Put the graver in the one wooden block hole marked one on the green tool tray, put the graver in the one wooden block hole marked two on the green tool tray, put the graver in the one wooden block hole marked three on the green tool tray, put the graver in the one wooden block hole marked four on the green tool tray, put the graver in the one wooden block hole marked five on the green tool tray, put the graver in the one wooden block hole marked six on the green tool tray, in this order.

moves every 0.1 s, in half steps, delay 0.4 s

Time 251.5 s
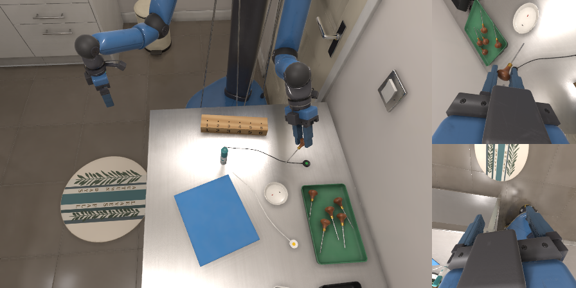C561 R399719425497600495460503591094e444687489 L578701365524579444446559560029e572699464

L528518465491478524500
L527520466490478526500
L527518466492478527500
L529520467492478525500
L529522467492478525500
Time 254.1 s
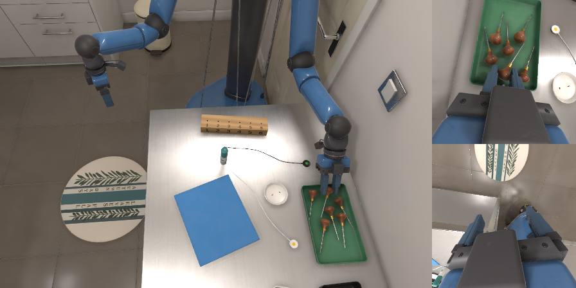C561 R399719425497600495460503591094e444687489 L603730334503575434400500495029e584693450

hold
hold
L500496500
L500480500
L500460500
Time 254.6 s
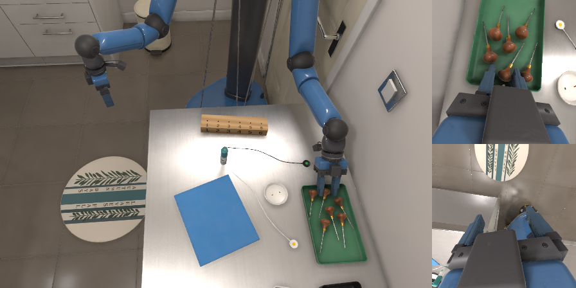C561 R399719425497600495460503591094e444687489 L603734334503575434400500495039e584693451

L499440502
L500424504500500500540
L499412511500500500540
L498408519500500500540
L495426533500500500540
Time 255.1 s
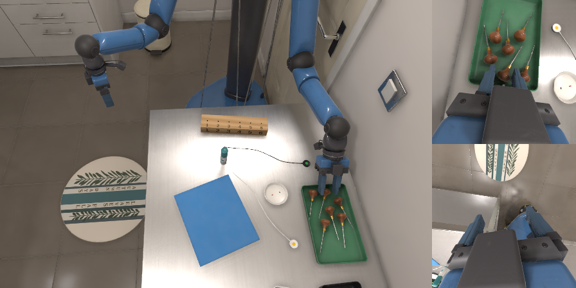C561 R399719425497600495460503591094e444687489 L603729334503575434400500495039e584693450

L493450543500500500540
L492474545500500500528
L494490537
L497498521
hold
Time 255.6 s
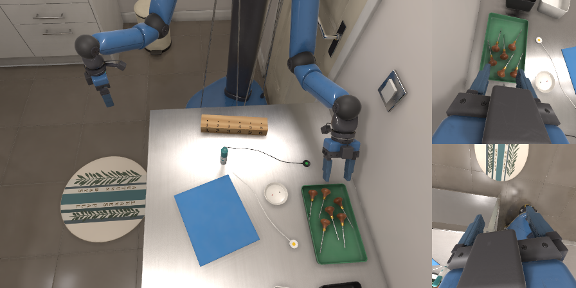C561 R399719425497600495460503591094e444687489 L602707339503575434400500495066e585693450

hold
hold
hold
hold
hold
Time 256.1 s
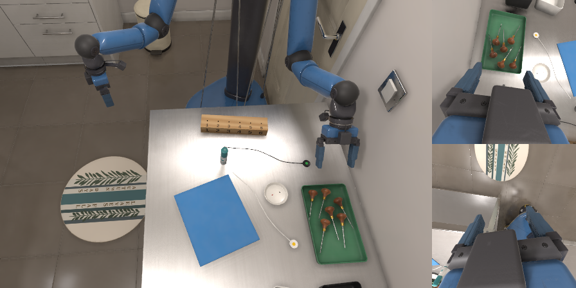C561 R399719425497600495460503591094e444687489 L600704346503575434400500495094e584695455

hold
hold
hold
hold
hold
